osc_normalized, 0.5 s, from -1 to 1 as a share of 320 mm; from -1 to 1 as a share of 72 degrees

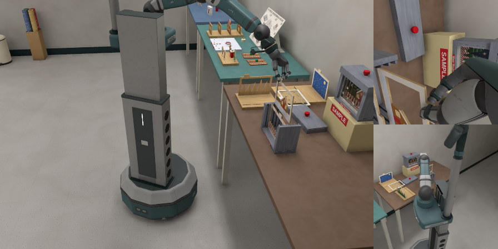R -124 -755 305, -63 -25 -73, 62 -73 -29, 0, tips 19 39 125, 20 53 124, 3 47 118. Base. Camera -1619 -867 974, 78 31 -54, 37 -93 0

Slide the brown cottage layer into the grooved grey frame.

[0.000, -0.002, -0.036, 0.000, 0.000, 0.000, 1.00, 0.000, 0.000, 0.000, 0.000, 0.000, 0.000, 0.000, 0.000, 0.000, 0.000, 0.000, 0.000]
